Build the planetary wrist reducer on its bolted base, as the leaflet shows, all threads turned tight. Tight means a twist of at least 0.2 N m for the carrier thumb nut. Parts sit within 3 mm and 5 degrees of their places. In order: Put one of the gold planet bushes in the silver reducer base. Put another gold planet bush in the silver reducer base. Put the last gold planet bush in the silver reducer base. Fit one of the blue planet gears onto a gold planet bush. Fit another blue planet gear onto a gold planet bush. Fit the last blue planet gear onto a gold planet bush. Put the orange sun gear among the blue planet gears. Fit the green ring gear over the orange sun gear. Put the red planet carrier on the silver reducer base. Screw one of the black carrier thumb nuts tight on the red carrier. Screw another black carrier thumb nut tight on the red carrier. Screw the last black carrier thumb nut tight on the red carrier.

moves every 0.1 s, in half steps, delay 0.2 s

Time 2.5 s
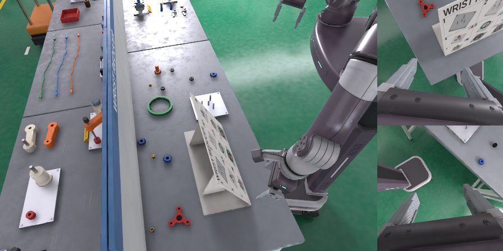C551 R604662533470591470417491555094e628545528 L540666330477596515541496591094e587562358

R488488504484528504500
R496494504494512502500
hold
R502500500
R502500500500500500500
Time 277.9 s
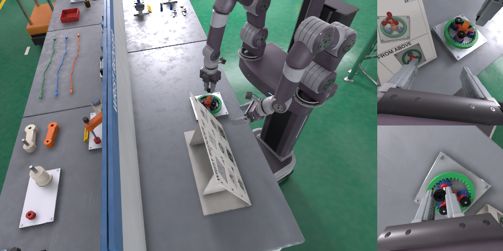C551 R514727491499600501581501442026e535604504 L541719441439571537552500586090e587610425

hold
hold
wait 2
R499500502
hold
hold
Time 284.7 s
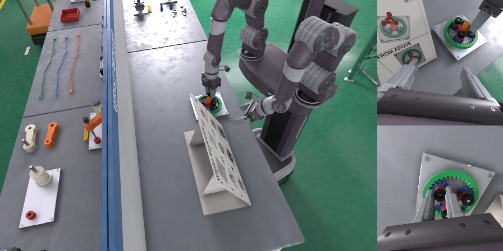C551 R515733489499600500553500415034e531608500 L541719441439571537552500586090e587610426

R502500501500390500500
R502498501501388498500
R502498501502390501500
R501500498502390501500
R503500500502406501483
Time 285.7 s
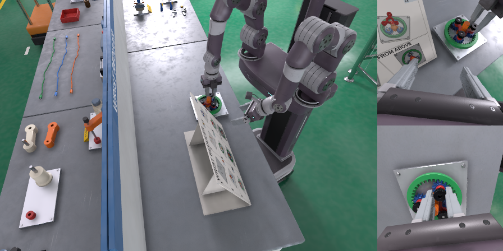C551 R515733489500600501599500516026e531608499 L541719441439571537552500586090e587610426

R502498501498610499500
R502498501498610499500
R502498501497596500511
R502498501498522499500
R502498501500440500500
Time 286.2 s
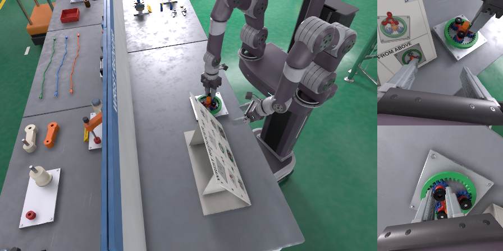C551 R515733489499600501566501425025e531608499 L541719441439570537552500586090e587610426

R500498500502398501500
R501498498502390501500
R503498500501390498500e502500501 Le498500499
R502498501501392498500
R502498501502390501500
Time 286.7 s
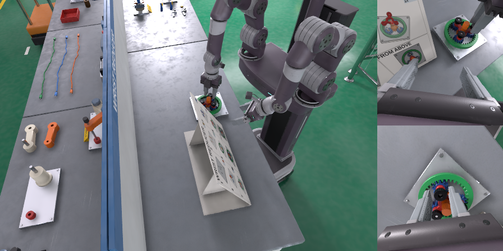C551 R515733489499600500592501460036e531608499 L541719441439571537552500586090e587610426

R502500501502404501484
R502500501500480500500
R502498501499562502500
R502498501497602500491
R502498501497610500500
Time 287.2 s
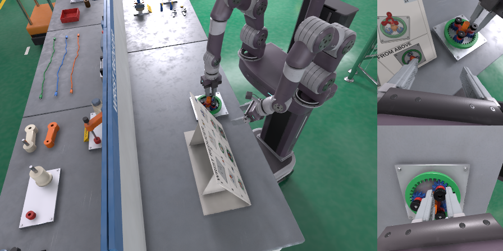C551 R515733489500600500595500533026e531608500 L541719441439571537552500586090e587610426

R502498501498610499500
R500498500498610499500
R500498500498610499500
R500498500498594499512
R502498501500520500500
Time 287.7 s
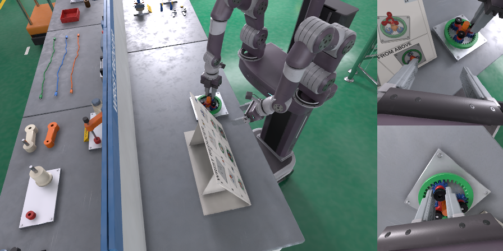C551 R515733489500600500580501439025e531608500 L541719441439571537552500586090e587610425

R502498501500438500500
R503498500500398500500
R502500501502390501500
R502500501502390501500
R502498501502392501500
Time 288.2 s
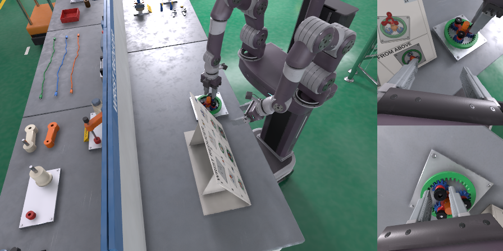C551 R515733489500600500581500442037e531608500 L541719441439571537552500586090e587610425

R502498501502398501500
R500498500500412500500
R500498500500446500500
hold
hold
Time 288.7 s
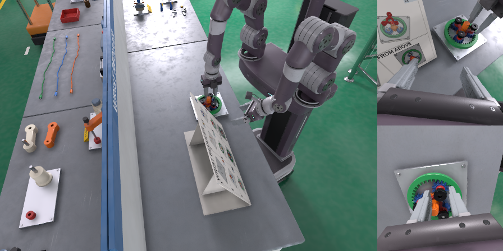C551 R515733489500600500595500532037e531608499 L541719441439571537552500586090e587610425

R503500500500542500483
R503500500500586500500
R500498500498604499500
R500498500497606500500
R500498500499604502500
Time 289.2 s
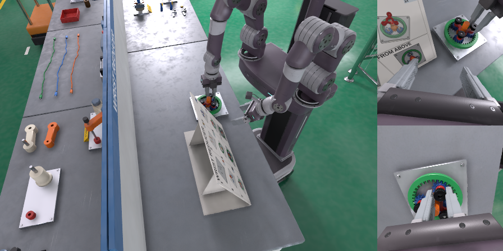C551 R515733489499600501599500511026e531608499 L541719441439571537552500586090e587610425

R500498500498604499490
R500498500497604500500
R500498500499592502511
R500498500500518500500
R502500501500436500500
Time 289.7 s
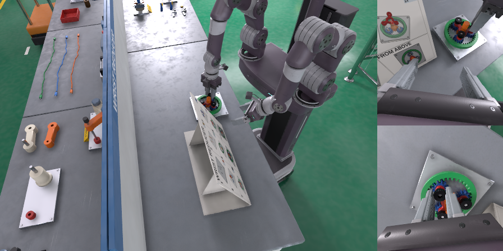C551 R515733489500600501565501424026e531608500 L541719441439570537552500586090e587610425

R503500503500398500500
R503498500500392500500
R503498500502390501500
R502500501502390501500
R502500501502390501500
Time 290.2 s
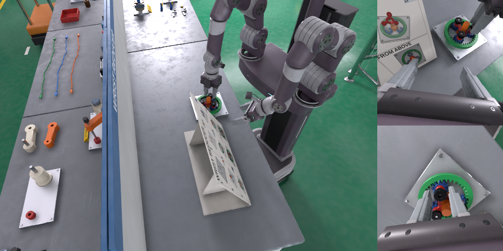C551 R515733489500600500591500459037e531608499 L541719441439571537552500586090e587610425

R502498501503404500483
R502498501500480500500
R500498500498562499500
R502498501498602499500
R502498501499610502500
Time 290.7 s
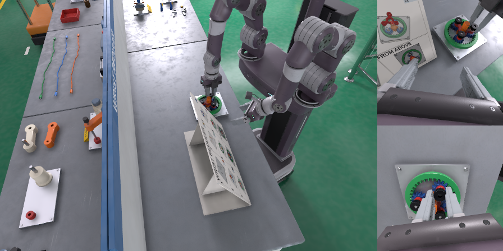C551 R515733489500600500594500533025e530608499 L541719441439571537552500586090e587610425

R502498501499610502492
R502498501497610500500
R502498501497610500500
R502498501498594499512
R502498501500520500500
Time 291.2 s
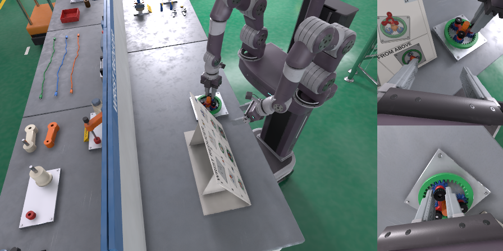C551 R515733489499600500580501440025e530608499 L541719441439571537552500586090e587610425

R500498500500440500500
R500500500500398500500
R500500500502390501500
R502498501502390501500
R504498501502390501500
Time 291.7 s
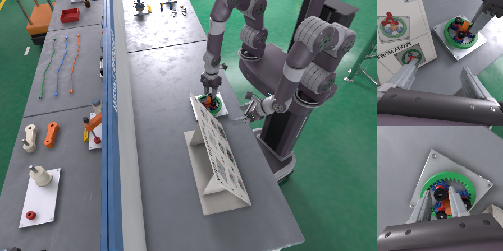C551 R515733489500600500582500442037e530608499 L541719441439571537552500586090e587610425

R502498501502390501500
R500498500503406500483
R502500501500482500500
R500500500497562500500
R500500500498602499500
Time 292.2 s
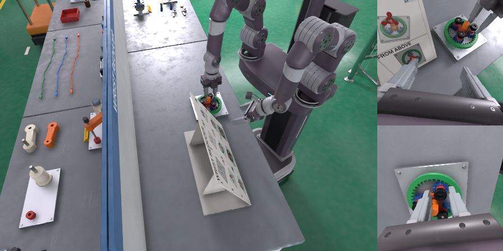C551 R515733489500600501594500535026e529607498 L541719441439571537552500586090e587610425

R500500500500610500500
R500500500499610502490
R500498500497610500500
R500498500497610500500
R500498500497596500511
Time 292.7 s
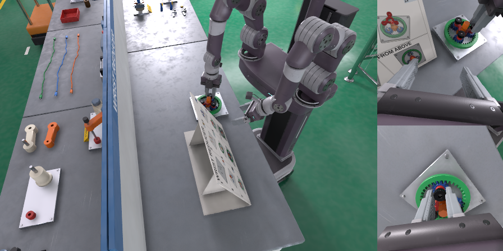C551 R515733489500600501590501457026e530608499 L541719441439570537552500586090e587610425

R500498500497520500500
R500498500500438500500
R502500501502398501500
R503500500502392501500
R503498500500390500500
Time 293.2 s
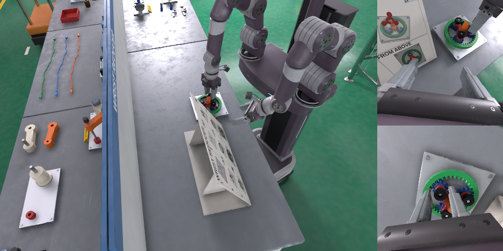C551 R515733489500600500569501427037e530608499 L541719441439571537552500586090e587610425

R502498501501390498500
R502500501502390501500
R502500501502404501483
R502498501500480500500
R502498501500562500500
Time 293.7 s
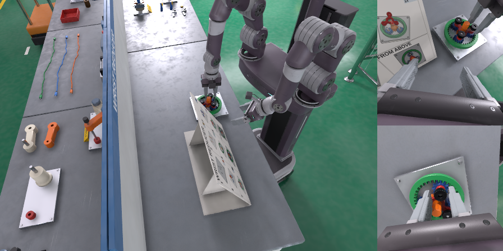C551 R515733489500600500598500520037e529608499 L541719441439571537552500586090e587610425

R502498501500602500500
R502498501497610500492
R502498501497612500500
R502498501498610499500
R502498501498608499500
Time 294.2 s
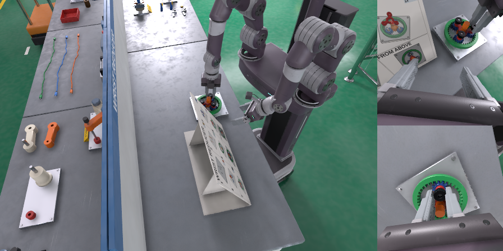C551 R515733489500600500597501476025e530608499 L541719441439571537552500586090e587610425

R502498501497594500512
R502498501500520500500
R502498501500440500500
R501498498500400500500
R503498500502390501500
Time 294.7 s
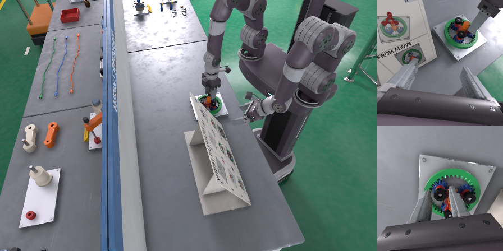C551 R515733489499600501555501417037e530608499 L541719441439571537552500586090e587610425

R502498501502388501500
R502498501502390501500
R500500500502400501500
R500500500503412500500
R502498501501446498500
